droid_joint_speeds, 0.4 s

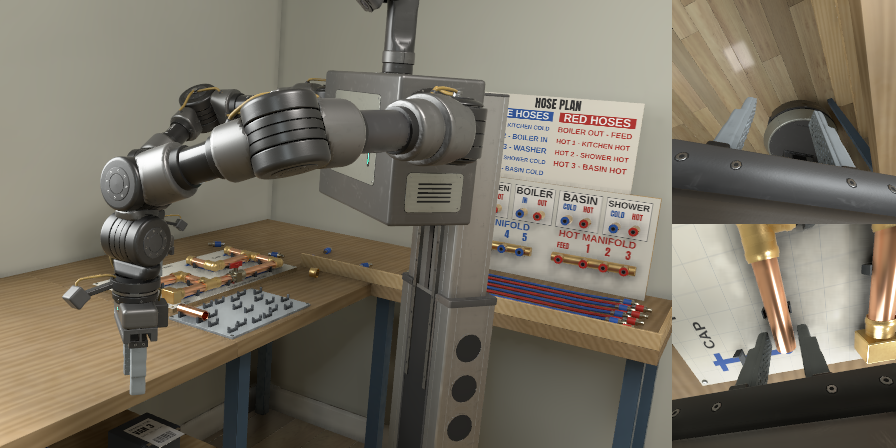R joints 87 53 -121 99 -57 -7 98, 463 -414 23, 0 0 -100, -60 80 0, 30. L joints 92 29 -114 81 -67 5 -36, 580 278 92, 0 0 -100, 2 -100 0, 60. Torso joints 775. Base. Camera 697 1273 542, -38 -90 -20, -92 38 7

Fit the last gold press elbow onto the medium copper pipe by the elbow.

[0.13, 0.07, 0.03, 0.10, -0.13, 0.04, -0.03, 0.72, 0.00, 0.00, 0.00, 0.00, 0.00, 0.00, 0.00, 0.45, 0.000, 0.000, 0.000, 0.000]
